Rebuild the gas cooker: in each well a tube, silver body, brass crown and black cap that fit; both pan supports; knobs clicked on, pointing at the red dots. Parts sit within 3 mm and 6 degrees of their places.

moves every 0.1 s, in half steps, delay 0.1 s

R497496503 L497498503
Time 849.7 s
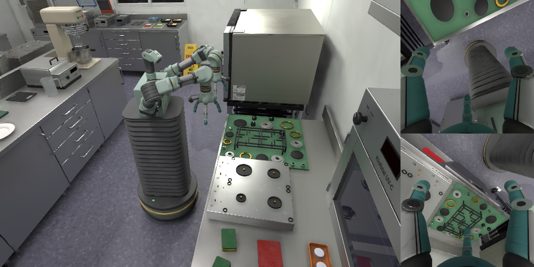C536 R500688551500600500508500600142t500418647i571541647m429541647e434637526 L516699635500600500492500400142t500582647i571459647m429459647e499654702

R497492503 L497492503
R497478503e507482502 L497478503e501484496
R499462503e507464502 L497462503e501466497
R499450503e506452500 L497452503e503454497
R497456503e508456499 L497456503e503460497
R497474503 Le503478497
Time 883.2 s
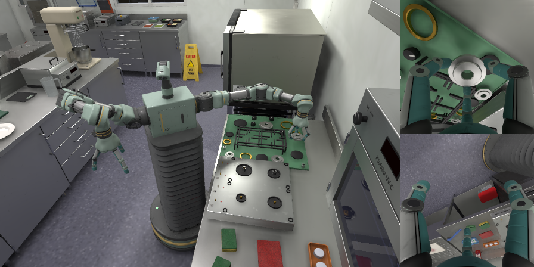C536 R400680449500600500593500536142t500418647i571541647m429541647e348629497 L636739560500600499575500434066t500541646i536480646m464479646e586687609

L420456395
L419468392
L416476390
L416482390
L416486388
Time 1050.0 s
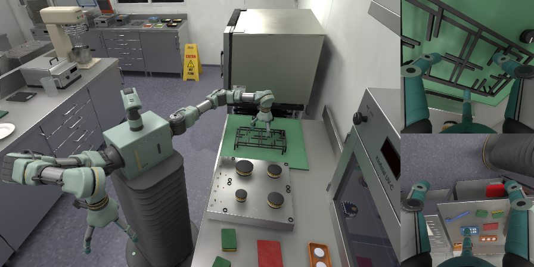C536 R421680367500600500572500569142t500418647i571541647m429541647e355630392 L589740579502600502565497576105t500561647i553469646m448469647e520690599

L490496501500412500500
L490496501500414500500
L490496501500414500500
L490494501500414500500
L490494501500414500500
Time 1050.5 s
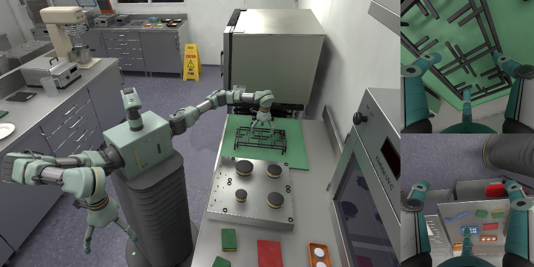C536 R421680367500600500572500569142t500418647i571541647m429541647e355630392 L587740580500600503508497600105t500561647i553469646m448469647e520690599

L490494501500414500500
L488496502500414500500e501508497
L489496504500414500500e501508497
Re504502499 L490498503500414500500e502510499
L490496501500414500500e501504497
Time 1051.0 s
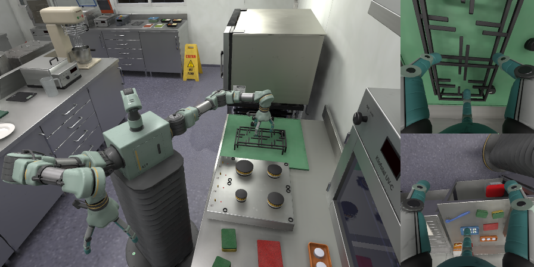C536 R421680367500600500572500569142t500418647i571541647m429541647e355630392 L585740580498600503449497586105t500561647i553469646m448469647e520691599

L490496501500414500500e500502500
L490496501500414500500e499506498
L490498501500414500500
L490502501500418500500
L490504501500426500500
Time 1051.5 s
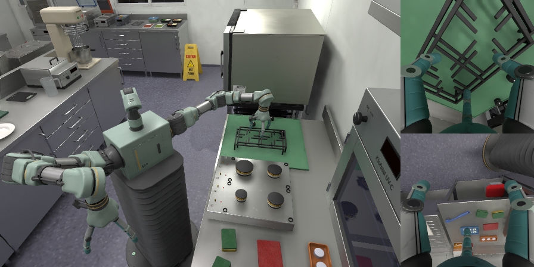C536 R421680367500600500572500569142t500418647i571541647m429541647e355630392 L584740580497600501409497541105t500561647i553469646m448469647e519692600

L492504501500450500500
hold
hold
L496496501
hold
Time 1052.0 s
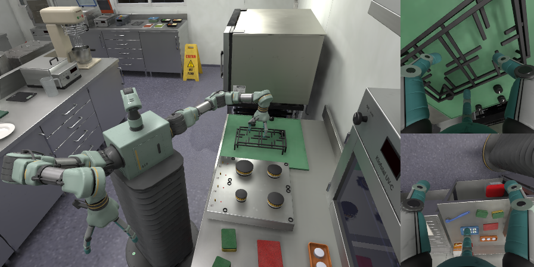C536 R421680367500600500572500569142t500418647i571541647m429541647e355630392 L583741580497600501402497520105t500561647i553469646m448469647e519693600

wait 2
L499508498
L499522498
L501534496
L499538498499500498500
L497536499
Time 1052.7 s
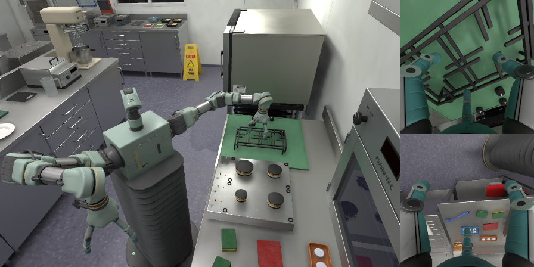C536 R421680367500600500572500569142t500418647i571541647m429541647e355630392 L584746580497600501402496520105t500561647i553469646m448469647e519694600

L496532501
L496524499
L497518499
L497510499
hold
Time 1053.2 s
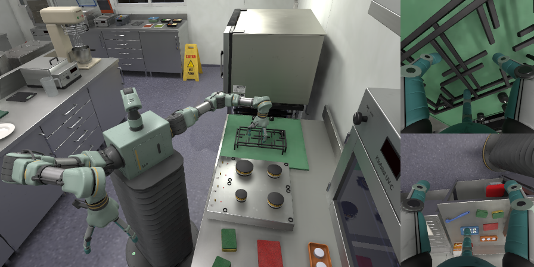C536 R421680367500600500572500569142t500418647i571541647m429541647e355630392 L584752580497600500402497520105t500561647i553469646m448469647e518695600

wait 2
Lt500497500i496503500m502502500
Lt500489500i489506500m509506500
Lt500489500i489506500m509506500
Lt500491500i489506500m510506500
Lt500495500i502500500m510506500
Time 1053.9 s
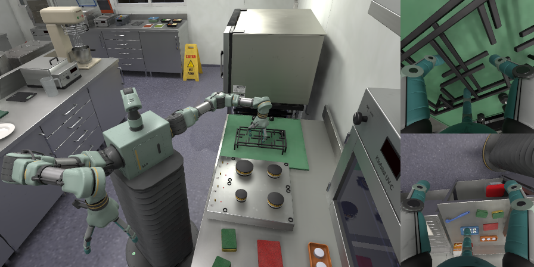C536 R421680367500600500572500569142t500418647i571541647m429541647e355630392 L584752580497600500402497520088t500551647i544473646m454473647e518695600

Lt500497500m510506500
Lt500493500m510507500
Lt500489500m510507499
Lt500488500m498501499
Lt500494499i490506500m508507498
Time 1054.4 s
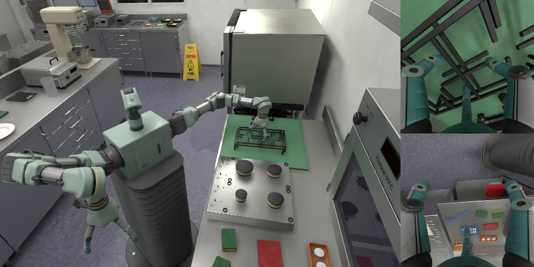C536 R421680367500600500572500569142t500418647i571541647m429541647e355630392 L584752580497600500402497520078t500544647i547473646m463476647e518695601

Lt500488497i480511498m517514495
Lt500482494i473516494m526520490
L498494501t500481494i481513495m523518491
L496486499t500474493i487514496m519520492
L496474499t500475494i493513498m512520495
